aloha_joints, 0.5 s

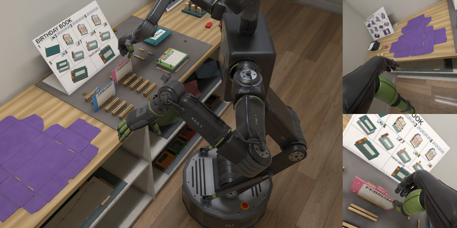R joints 106 44 -117 110 -128 81 -72, 532 -244 937, 9 -6 -99, 82 -56 11, 15, tips 15 32 124, 21 62 125, 3 62 125, -12 62 122, -28 65 109. L joints 90 88 -60 119 85 -84 31, 402 391 1098, 0 -1 -100, -100 0 0, 96, tips 15 12 123, 21 -106 124, 4 -106 125, -13 -107 122, -28 -104 102. Torso joints 395. Base. Camera 274 1145 1990, 2 -69 -73, -100 -2 -2
[1.565, 1.539, -1.053, 2.072, 1.489, -1.461, 0.538, 1.00, 0.015, 0.012, 0.123, 0.021, -0.106, 0.124, 0.004, -0.106, 0.125, -0.013, -0.107, 0.122, -0.028, -0.104, 0.102, 1.851, 0.764, -2.040, 1.924, -2.227, 1.417, -1.261, 0.16, 0.015, 0.032, 0.124, 0.021, 0.062, 0.125, 0.003, 0.062, 0.125, -0.012, 0.062, 0.122, -0.028, 0.065, 0.109, 0.395, 0.000, 0.000, 0.000]

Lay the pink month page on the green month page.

[1.563, 1.541, -1.055, 2.074, 1.489, -1.457, 0.538, 1.00, 0.015, 0.012, 0.123, 0.021, -0.106, 0.124, 0.004, -0.106, 0.125, -0.013, -0.107, 0.122, -0.028, -0.104, 0.102, 1.788, 0.740, -2.089, 1.903, -2.297, 1.373, -1.194, 0.16, 0.015, 0.032, 0.124, 0.021, 0.062, 0.125, 0.003, 0.062, 0.125, -0.012, 0.063, 0.122, -0.028, 0.065, 0.109, 0.396, 0.000, 0.000, 0.000]
